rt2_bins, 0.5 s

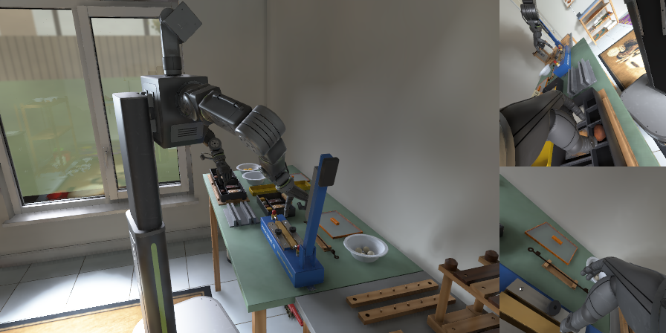R 344 -358 142, 0 0 -100, 94 -34 0, 74, tips 13 -4 105, 20 83 106, 6 83 105, -9 34 55, -18 33 50. L 316 209 65, 0 0 -100, -1 100 0, 19, tips 13 -18 105, 13 -62 105, 5 -37 63, -8 -34 55, -18 -33 50. Base. Camera -292 -1148 652, 47 83 -32, 87 -50 -2

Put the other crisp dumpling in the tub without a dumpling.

0 128 128 128 128 128 128 19 128 128 128 128 128 128 128 128 128 128 128 128 128 128 128 145 126 140 126 128 128 195 128 128 128 128 128 128 128 128 128 128 128 128 128 128 128 128 128 128
